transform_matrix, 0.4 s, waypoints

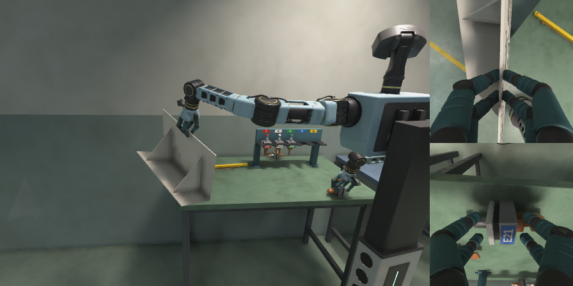R 302 -128 50, 31 -3 -95, 9 100 0, 58, tips 19 -36 131, 19 37 131, -19 37 131, -19 -37 131. L 370 754 408, 36 10 -93, 47 -88 8, 0, tips 18 8 129, 19 -5 130, -19 -6 130, -19 7 130. Base. Camera -654 902 697, 92 -26 -31, -26 -97 3
right matrix: -0.947 0.094 0.306 0.302 0.089 0.996 -0.031 -0.128 -0.308 -0.002 -0.952 0.050; gripper: 0.058; thumb: 0.019 -0.036 0.131; index: 0.019 0.037 0.131; middle: -0.019 0.037 0.131; ring: -0.019 -0.037 0.131
left matrix: 0.806 0.468 0.362 0.370 0.464 -0.880 0.105 0.754 0.367 0.083 -0.926 0.408; gripper: 0.000; thumb: 0.018 0.008 0.129; index: 0.019 -0.005 0.130; middle: -0.019 -0.006 0.130; ring: -0.019 0.007 0.130
base: 0.000 0.000 0.000

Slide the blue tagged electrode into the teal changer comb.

right matrix: -0.947 0.093 0.306 0.302 0.089 0.996 -0.029 -0.129 -0.308 0.000 -0.952 0.048; gripper: 0.052; thumb: 0.019 -0.031 0.131; index: 0.019 0.032 0.131; middle: -0.019 0.032 0.131; ring: -0.019 -0.032 0.131
left matrix: 0.805 0.467 0.366 0.369 0.463 -0.880 0.107 0.754 0.372 0.083 -0.924 0.409; thumb: 0.018 -0.007 0.122; index: 0.020 0.023 0.110; middle: -0.018 0.020 0.114; ring: -0.018 -0.023 0.109
